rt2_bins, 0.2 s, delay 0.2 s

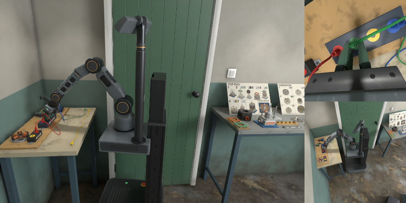R 605 -3 73, 50 -5 -86, -10 -100 0, 16. Base. Camera -180 1186 631, 4 -95 -32, -100 -6 5

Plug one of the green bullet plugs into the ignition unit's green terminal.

0 129 128 131 128 128 128 213 128 128 128
